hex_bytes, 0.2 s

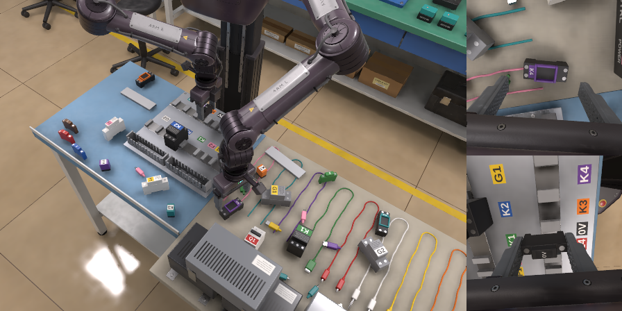R -51 928 890, -1 100 0, 58 0 82, 53. L 37 932 559, 0 100 0, -78 0 -63, 91. Base. Camera 1813, 3 80 60, 100 -4 0

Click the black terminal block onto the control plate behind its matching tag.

77486F8748008008009CA82E8008057FD7F88102B5800800800
